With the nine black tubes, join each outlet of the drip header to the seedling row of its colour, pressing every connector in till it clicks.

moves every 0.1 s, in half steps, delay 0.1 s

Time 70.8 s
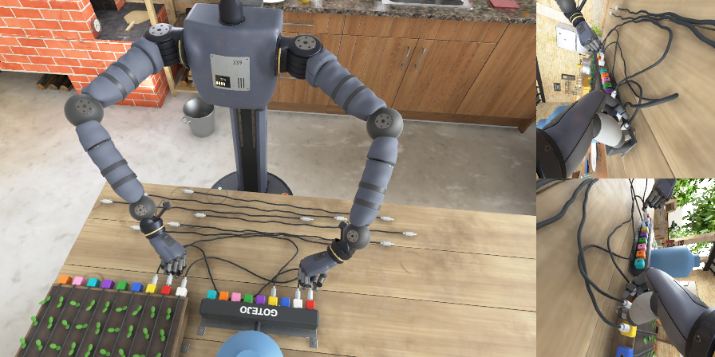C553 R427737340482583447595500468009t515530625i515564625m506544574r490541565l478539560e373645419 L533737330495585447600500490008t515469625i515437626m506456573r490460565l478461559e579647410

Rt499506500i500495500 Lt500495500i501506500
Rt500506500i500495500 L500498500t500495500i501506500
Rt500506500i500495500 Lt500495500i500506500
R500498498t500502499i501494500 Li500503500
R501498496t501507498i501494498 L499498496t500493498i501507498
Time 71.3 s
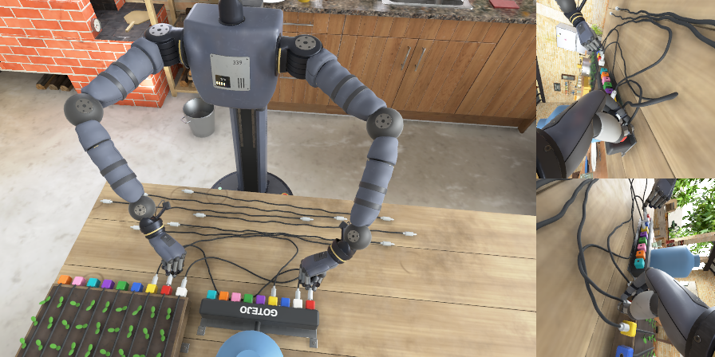C553 R427737340482583447595500468000t515538625i516557626m506543574r490540566l478539560e373645419 L533737330495585447600500490000t515463625i516444626m506457574r490460566l478461559e579647410

R500498492t501512496i502490496m500500497r500500497l501500497 L500498492t501487496i502514496m500500497r500499498l501500498
R499498487t501514496i502490496 L499498487t501483494i503516494r500500497
R498498481t501514496i502489496m500500497r500500497 L500498482t501482494i503516494m500500497l501500497
R495498476t500515496i501488496m500500497r500500497l501501497 L499498477m500500497r500500497
R493500476t500516495i501487495m500500497 L499500477m500500497r500500497l500500498
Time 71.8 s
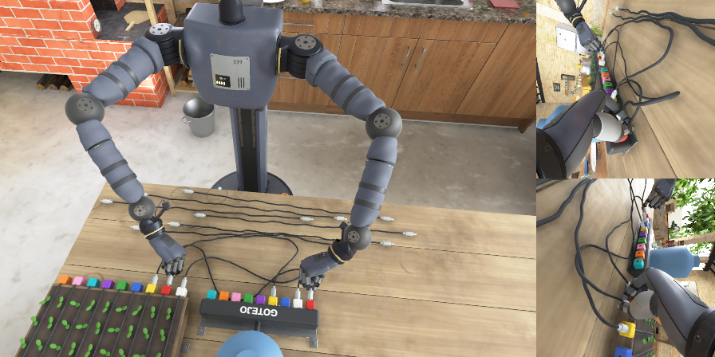C553 R427736339483583447595500469000t516539625i517556626m506543571r490540563l479539557e375644418 L533736330494585448599500490000t517462625i518446626m506457571r490460563l479460557e578648409

Rt500517494i502485495m500500497r500500497 L499500477m500500497l500500498
Rt500518494m500500497r500501497l500500498 Lm500500497r500500497l500500498
R489502479m500500497l500500498 L496500481
Rm500500497r500501497l500500498 Lm500500497r500499497l500499498
hold
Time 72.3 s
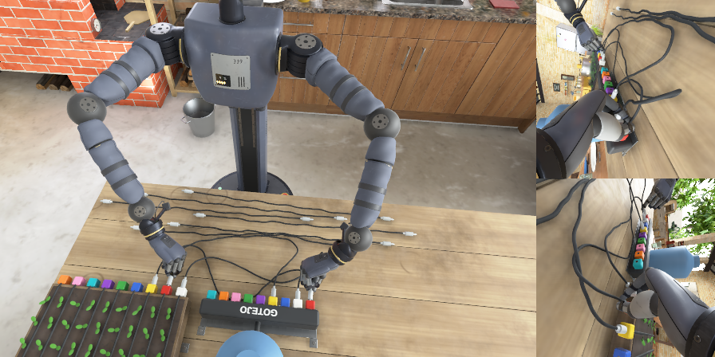C553 R428736339483583447595500469000t517538626i518554626m507543566r490541559l479540553e376644417 L533736329494585448599500490000t518462625i519446626m506457566r491460559l479460554e577648409

Rm500501498r500501498l500501499 L499500479
R491502477 Lm500499498r499499499l500499498
R489502475 L497500477
R486502470m500501499r500502499l500501499 L497500470
R486502464 L496500464r500499499
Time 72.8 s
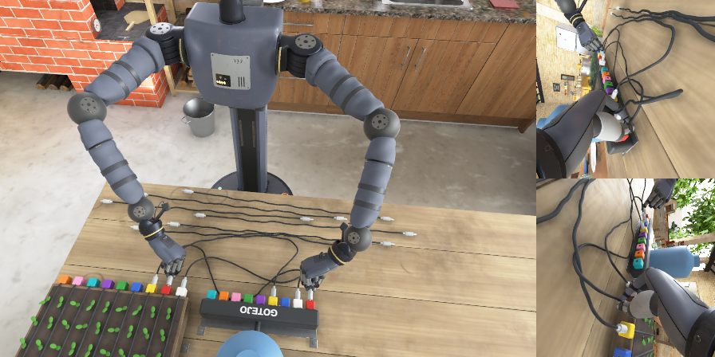C553 R427736339483583448595500469000t517538626i518554626m506545563r490542556l478541551e376644417 L533736329494585448599500490000t519462625i519446627m506456563r490458557l478459551e577648408

R483502459 L497500460
R482502455 L499500459
hold
hold
R487500476 L501500480
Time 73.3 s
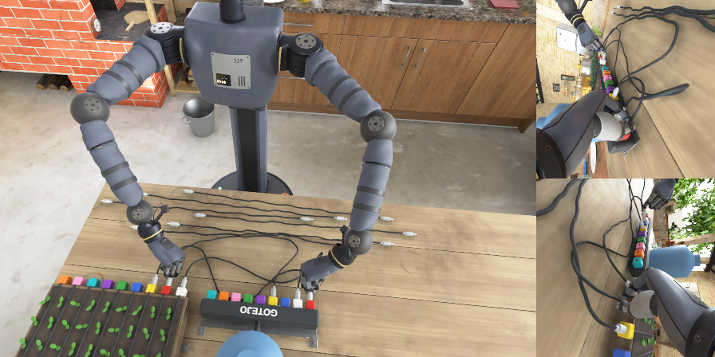C553 R427736337484584448595500470000t517537626i518553626m506545563r490543556l478542551e378644416 L533736327494586449599501489000t520461625i519445627m506456563r490458556l478459551e574649407

R494500488 L499500494
R499500498 L500500502
R499498504 L498500508
R499498504 L498498508
hold
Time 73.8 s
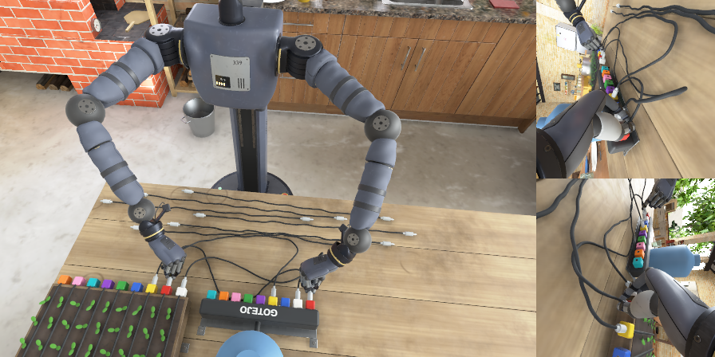C553 R427736338482583447595500468000t515538626i518554626m506545563r490543556l478542551e375644417 L533736328495585447600500490000t518461625i519446627m506456563r490458556l478459551e578648409

hold
R500498500500500500500 L498498501m500499500r500499500
Rt501513495i500491496m500499502r499499502l500499501 Lt499489496i500512495m500500502r500500501l500500501
R500498500t500501498i499502499m500498507r499499504l500499503 L498498500t498500498i499501498m500501506r500501504l500501503
R500496500t500493499i498509500m500499507r500497507l501497506 L498494500t498508499i499492499m500503509r500502508l501502507
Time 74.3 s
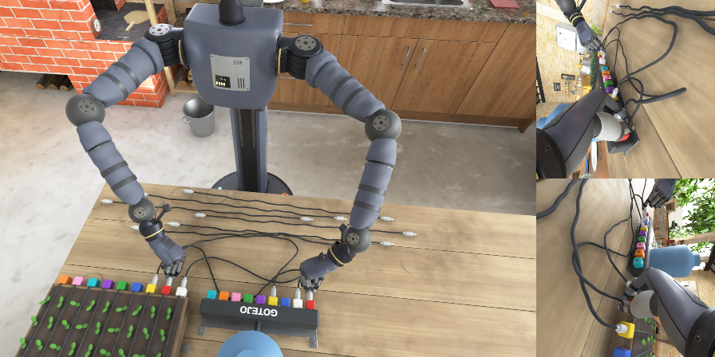C553 R427736338482583447595500468000t514538626i517554626m506544564r490543557l478541551e375644417 L533736328495585447600500490000t517461625i518445626m506455564r490458557l478459551e578648409

R499482504t501491499i499510500r500499505l501499505 L499480504t498509499i498490499m500501509r500501505l500502505
R500470508t500492499i498511500m500500502 L502462509500498502500t498509500i498490500
R501464515500504500500t500496500i499505500m500500502r500500502l500500502 L508454516499492504500t499505500i498495500r500500502l500500502
R502460519500508500500t500499500i499501500m500500502r500500502e489462504 L517450523497484505500t500501500i499499500
R501462523500518500500i500499500m500500502r500500502l500500502e484468507 L530458530492476506500
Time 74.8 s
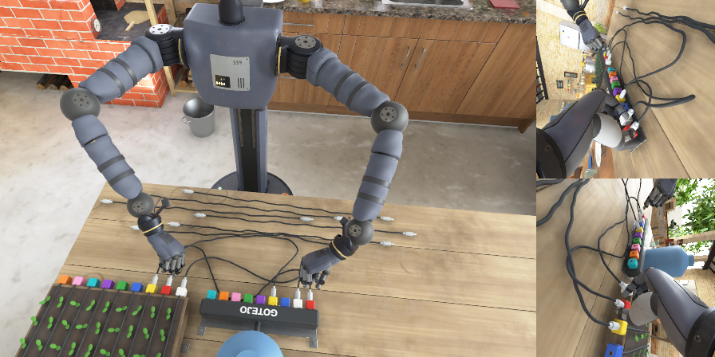C553 R427730340481583447594500466011t515529624i515566625m507544571r490541563l478539557e374639418 L534728330495584447600502494011t515472624i515435625m507457574r490459564l478461558e582643411

R499468529500526500500m500500502r500500502 L541468534490468508500r500500502l501500501
R498476536500530500500l501500501 L549482538489466510500
R497480538500532500500m500500502r500499501 L551492537489466510500
R496490542500532500500 L553502535490464508500
R494496542500532500500 L553504535490464506500
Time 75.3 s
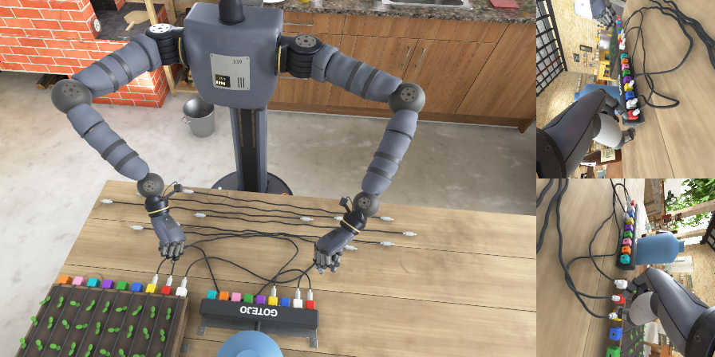C553 R427723349469583454583500444011t515529624i515565625m507543574r490540566l479539559e368635421 L546722339506579439597511523010t515471624i515435625m507457574r490459566l479461559e596640428

R494500542500532502500 L553504535491466504500
R495500540500530502500e500512500 L553504535491466502500e517522543
R494502542500530500500e502512499 L556504534494464501500e521518560
R495504540498532500500e507516497 L558500534492460500500
R494506542500532502500 L566506542496458499500
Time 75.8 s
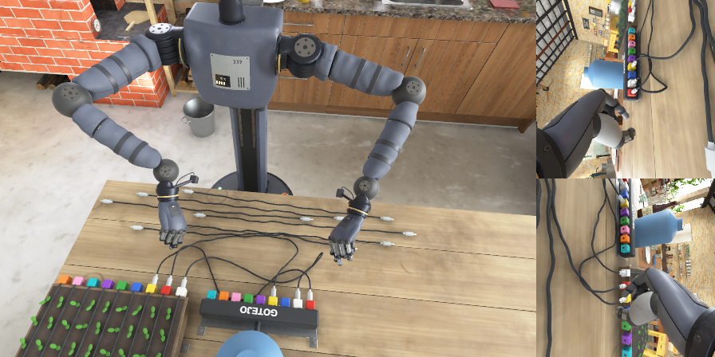C553 R424723360457583464563499423010t515529624i515565625m507543575r490540566l479539559e366639423 L560723347523575438585516551010t515471624i515435625m507457574r490459566l479461559e604646444

R494502542500530502500 L559498537496460499500
R494502542500532502500 L555504536500462498500
R492504541500532500500 L556504534502462499500
R492504541500532500500 L556506534504464499500
R494504542500532502500e517516490 L556504532506464499500
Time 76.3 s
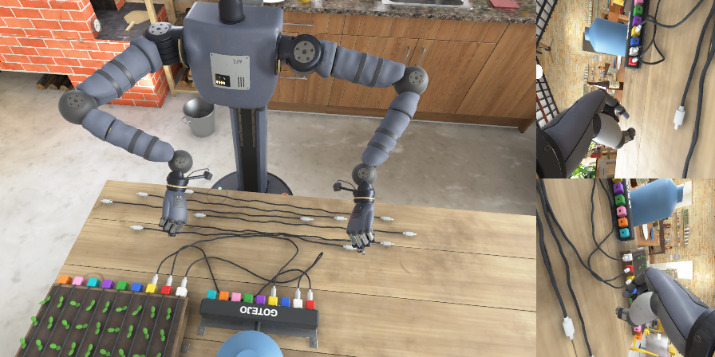C553 R422724373447582479535499406010t515529624i515565625m507543575r490540566l479539559e369646422 L579724358546575452558515580010t515471624i515435625m507457574r490459566l479461559e607643454

R495506540500532502500e519516488 L556502532508462500500
R493510539500530502500 L558502532510462500500
R493516537500532500500 L556508532512464501500
R494520536500532500500 L553514529512466503500
R495528530500532500500 L546526523511466505500
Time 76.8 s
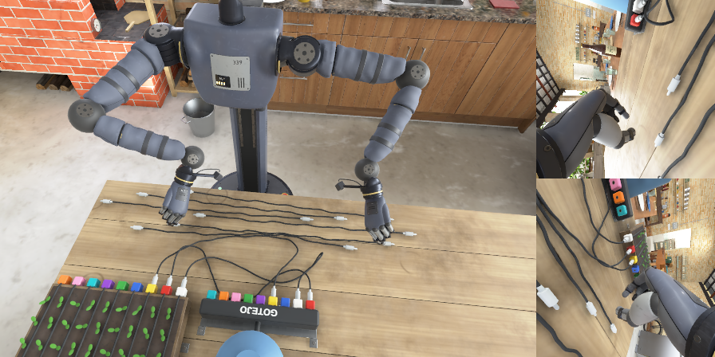C553 R421727383444582493510499400010t515529624i515565625m507543575r490540566l479539559e372651420 L593726367557578474531508595010t515471624i515435625m507457574r490459566l479461559e608641457

R497534520500530502500 L537536517511468505500
R498536510500520502500 L521542509507476504500
R499534504500510500500e517520498 L509540504504486501500
R498522501 L501526502
hold
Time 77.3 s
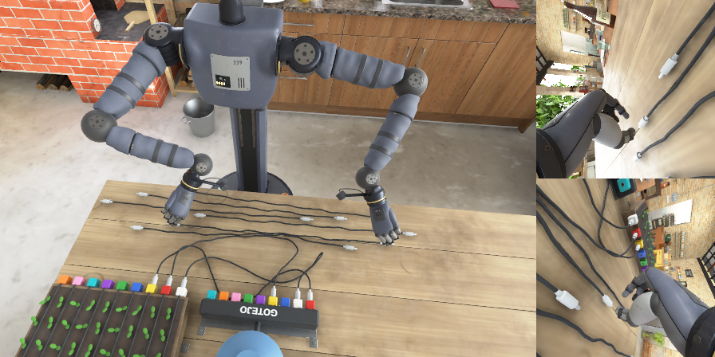C553 R420735387443582504491498400010t515529624i515565625m507543575r490540566l479539559e377659420 L600735371558581492510502599010t515471624i515435625m507457574r490459566l479461559e607645453

R500500500
hold
L500500500
R500512498 L500512498
R500524498500500502500 L500524498502498500500
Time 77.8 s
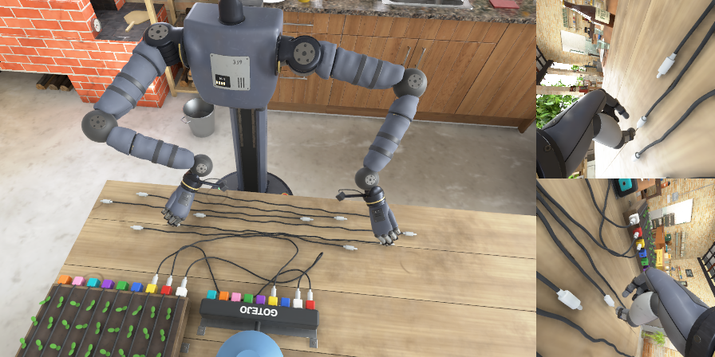C553 R420736387443582504491498400010t515529624i515565625m507543575r490540566l479539559e378660420 L600736371558581492510503599010t515471624i515435625m507457574r490459566l479461559e607645453

R500532500 L500530498
R500532500 L498532500501498502500
R500526500 L500528500
R500520500 L498520500
R500512502 L500510500
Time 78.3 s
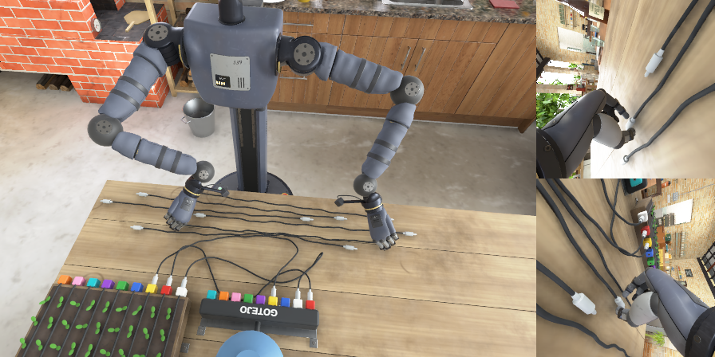C553 R420744387442581504491498400010t515529624i515565625m507543575r490540566l479539559e380665420 L600744371557582494509501600010t515471624i515435625m507457574r490459566l479461559e605650450

L500504502
Lt501498500i501503500
Lt501493499i501508498m500500498r500500498l500500499
Rt501503500i500497500 Lt502489497i502512496m500500497r500500497l500500497
Rt501504500i501495500 Li501511497m500500497
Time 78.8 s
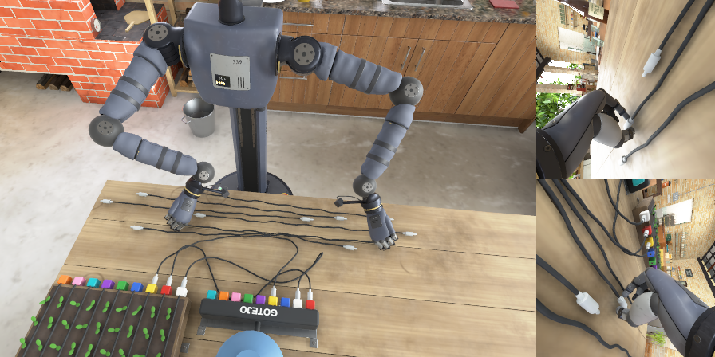C553 R420744387442581504491498400009t514530624i515564625m507543575r490540566l479539559e380665420 L600744371557582494509502600003t514466623i516441624m507457572r490459564l479461558e605650450

Rt501505500 Lt501495499i500504499m500500497r500500497l501500497
Rt501505500i501495500 Lm500500497r500500497l501499498
Rt500505500i500495500 Lm500500497l501499498
Rt501500500i500495500 Lt501495499m500500497r500500497l500500498
Rt501504499i501496499m500500499
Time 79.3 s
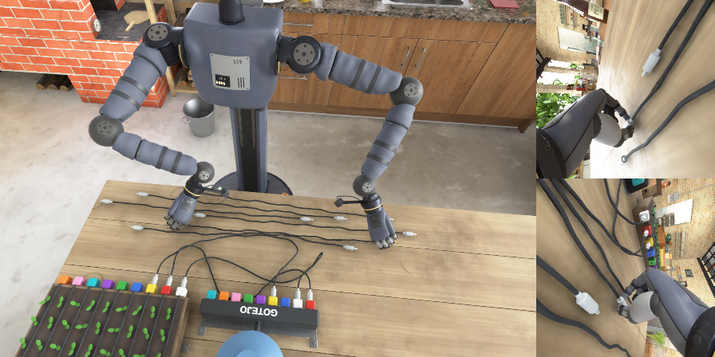C553 R420744387442582504491498400003t514534625i516559626m507543575r490540566l479539559e380665420 L600744371557582494509502600002t514466623i516441624m507457568r490459561l479460555e605650450

Rt501508497i501492497m500500497r500500497l500500498 Li500505499m500500497r500499497l500500498
Rt501510497
R500502500i501492497m500500497r500500497l501500497 Li501505499m500500497r499499498l500499498
Rt501506499i501495499m500500497r500500497
Rt501505499m500500497l501501498 Lt502493499m500499498r499499499l500499499
Rt501506498i501494498m500500497r500501498l500501498
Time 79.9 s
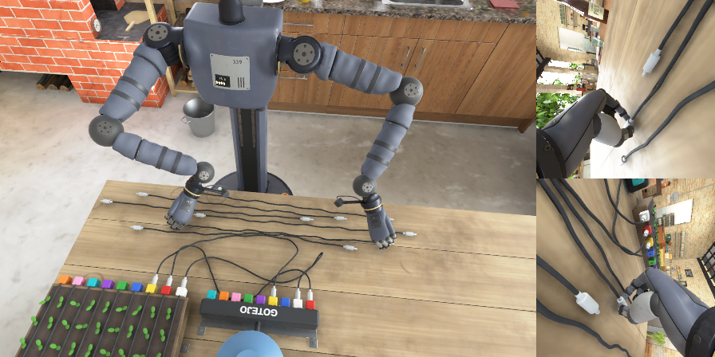C553 R420744387442581504491498400002t514535624i516559626m507544571r490540562l479539556e380665420 L600744371557582494509502600002t515466623i516442624m507456564r490458557l479459552e605650450

Rt501508498i501492498m500500497r500501498
R500500498i501492497m500500497r500501498l500501498 L500500498
R502496499t501509498i501491497m500500497r500501498 L499498498
R502492499t501508498i501492497r500501498l500501498 L498492500
R504486499t501506498i501495498l500500499 L496486501t500497499i500504499
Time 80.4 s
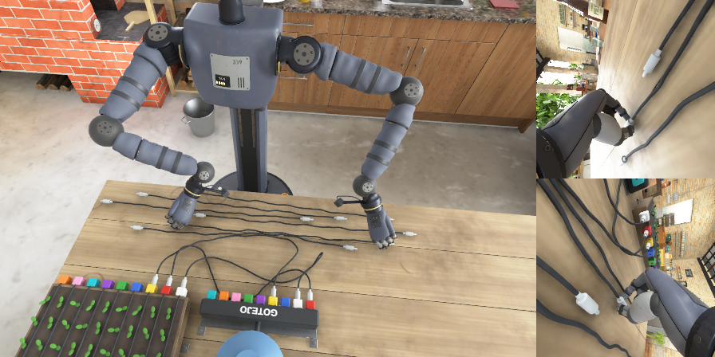C553 R420743387442581504491498400002t514534625i516558626m507544565r490541559l479541553e380665420 L600743371557582494509501600002t515465624i516441625m507455563r490458557l478459551e605650450

R506476499i501495499m500500501r500501500l500499500e502484492 L492474500t500499499i500502499m500500502r500500501l500500501
R510466500r500500501l500499501e502478490 L487462501500502500500m500500503r500500502l500500502
R512464501500490500500t501505499m499500502r500500502l501499502 L481454502500512500500t500497499i500503499m500500504r500501503l501501503
R512466501500476500500 L477452503500526500500
R508470500502468500500 L471454499500534500500
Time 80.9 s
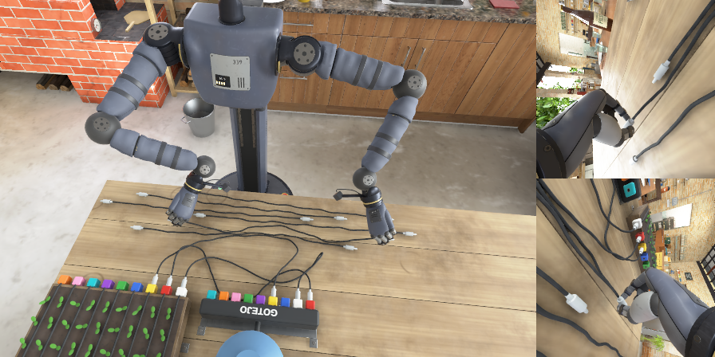C553 R423736387442582501496498400002t515535624i516559626m506544567r490542559l479540554e380661419 L597735371557582490515501599003t515466624i516441625m507456566r490458559l478459554e607646452

R505472497502466500500 L464458496500536500500
R501474494500464498500 L455470491502538500500
R500476490500464498500e467458509 L451480489501538502500
R495478485502464499500e467454511 L446490483501538502500
R492482480502464499500 L447496481502538500500
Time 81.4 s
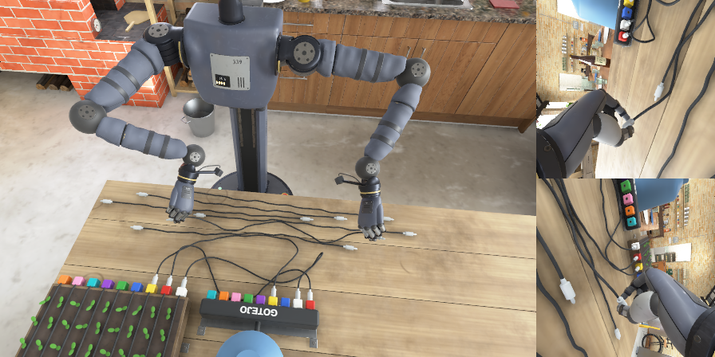C553 R424729384445582483528499404002t515534625i516559626m506544567r490542560l479540554e373651420 L585726368550582472547501588003t514466624i516441625m507456567r490459560l479460554e608639457

R489488477502464499500 L443500480502540500500
R485492476500464498500 L441500480500538502500
R483494475500464498500 L439500480500538502500t502496499i501504499
R481498475500464500500t501507498i501493498 L439500480501538502500t502495499i501505499
R480500473500464500500t501508498i501492497r500500499l500501499 L437500479501538502500t502494499i501506499m499500499r500499499l500499499
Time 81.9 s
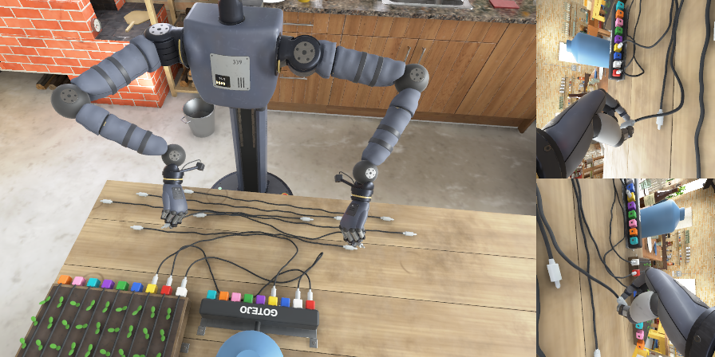C553 R421726377454582467558500419002t515534625i516559626m506544567r490542560l479540554e363642426 L569726362537583457575500566003t514466624i516441625m507456567r490459560l479460554e608642454

R478500472500464498500t501509498m500500499 L438500477502538500500t502493498m500500498r500499498l500499498
R478500470502464499500t501509497i501491497m500501498r499501498l500501498 L434500476500540500500i501507498m500500497
R479500468502464499500t501510497m500500497r499501498 L430500475500540500500t502492498r500499498l500499498
R479500468500462498500m500500497r500501498l500501498 L426500472502538500500i501508497m500500498r500499498e479498442
R477500468500462498500m500500498r500501498 L422500472502538500500e474498436
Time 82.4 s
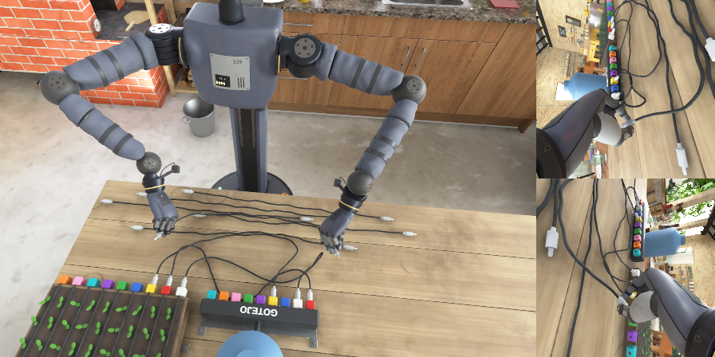C553 R416727369468583454582501443002t515535624i516558626m506544565r490543558l478541552e355637433 L550727356519583448594500535002t514465624i516442625m507455564r490457557l478458552e605646445

R473502465502464499500 L417498468500538500500t502493498i501506498e469512439
R474500461502464499500 L409500468502538500500t501495499i500503499m500500501e463522438
R473502457500464498500 L405502465501536502500i500504499r500501501l501501501
R472508452500464498500t501508497 L408504462500532502500i500504499m500500502
R473518448502466499500t501509497 L423514459500524500500i501505499r500501502l501501502
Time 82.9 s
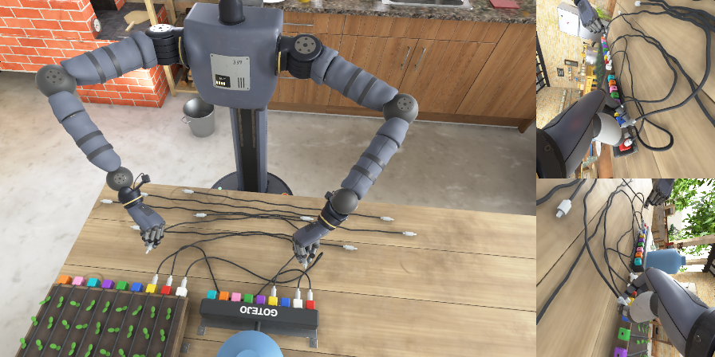C553 R409727358485583447596500473002t515535624i516558626m506545564r490543556l478542551e354633434 L526727347501584446600501502002t515466624i516441625m507455564r490458557l478459552e595650428

R478528445502470500500t500507498i501493498 L441526455500516500500
R487534450500482500500i501492497m500500501r500499501 L465536455500510500500t501497499i500504499m500500501
R494534455t500505499i501495498l500499501 L486536456i500504499m500500502r500500501l500500501
R497524462t501505499m500500503r500499502l501499502 L497526460
R499512469500500500500m500499503r500499502l501499502 L498514467r500500501
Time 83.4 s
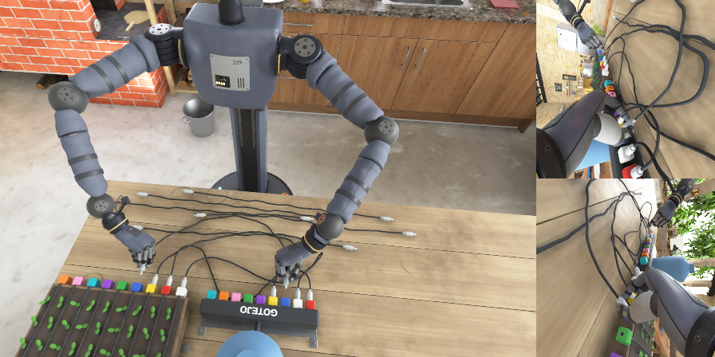C553 R405735345495584446600500491003t514534624i516558625m506545565r490542557l478541552e361641428 L515735335495584447600501491003t515466624i516441626m507456566r490458559l478459554e582660417

R498502481r500499502l501499502 L499504479
R499500494
hold
hold
hold
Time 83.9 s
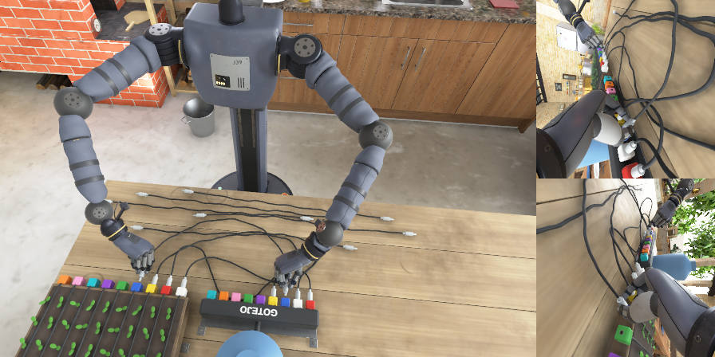C553 R405736342495584446600500491002t515534625i516559625m506544567r490541560l479540554e364644425 L515736331495584446600500491003t515466624i516441626m507456567r490458560l478459554e578663415

hold
L504506517498504501500
L507514532498508501500e518504519
R500498500 L510526535496514501500e513514522
L511534525495516503500e504528519
L507536514497512503500e495530513
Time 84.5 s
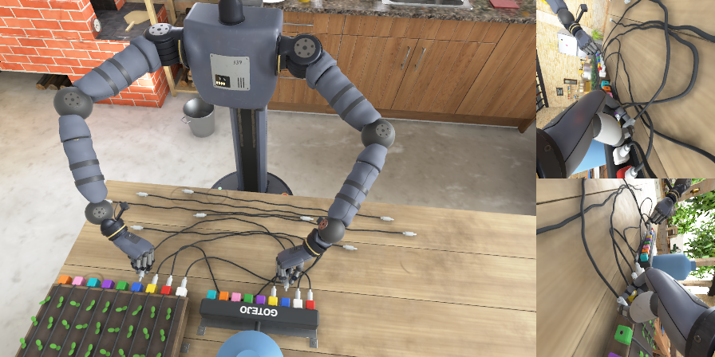C553 R405736342495584446600500491002t515534625i516559625m506544567r490541560l479540554e364644425 L516738336491583445599501485003t515466624i516441626m507456567r490458560l478459554e581665418

L501530504
L498518501
hold
L501510502500500498500t501495499i501504499
Lt501494499i501505499
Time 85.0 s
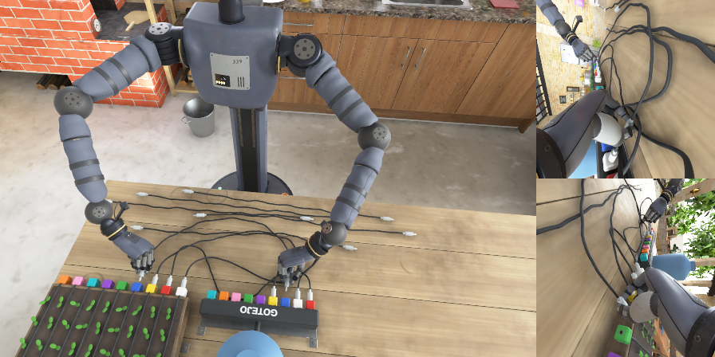C553 R405736342495584446600500491002t515534625i516559625m506544567r490541560l479540554e364644425 L516743338487582444598502480003t514466624i516442625m507456567r490458560l478459554e580669419

Lt501493498i501506498m500500499r500500499
Ll500500499
Lt502496499i501503499m500501501r500500501l501500501
Lt501501500i500498500m499502504r500500503l500500502
Lt501504500i499494500m499500503r500500504l501503504
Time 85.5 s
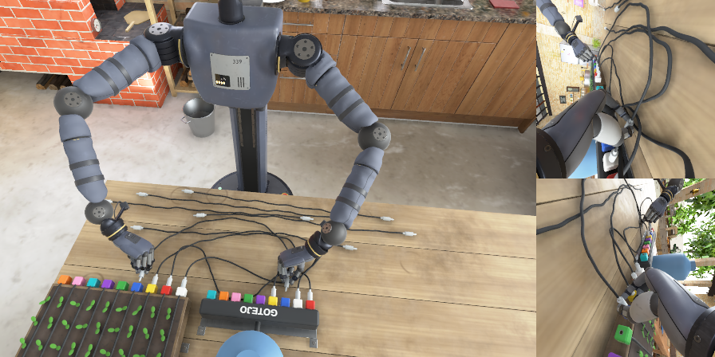C553 R405736342495584446600500491002t515534625i516559625m506544567r490541560l479540554e364644425 L516743338487581443598502480002t514466624i516442625m507456567r490458559l478459554e580669419

Lt501505500i499494500m500500502r500499503l501502503
Li499493500m500500502r500500502l501501503
Li499493501m500500502r500500502
Lm500500502
Li499493502m500500502r500501501l500500501
